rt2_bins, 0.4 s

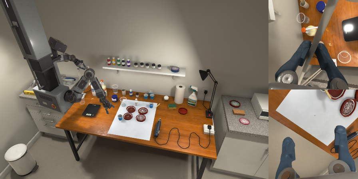R 231 -451 287, 29 -17 -94, 91 -27 33, 72. L 508 28 524, 39 -44 -80, -83 21 -52, 7. Base. Camera -853 -1265 1482, 73 36 -58, 42 -91 -4

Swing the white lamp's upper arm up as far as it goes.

0 128 128 128 128 128 128 0 124 152 159 87 121 130 252 128 128 128
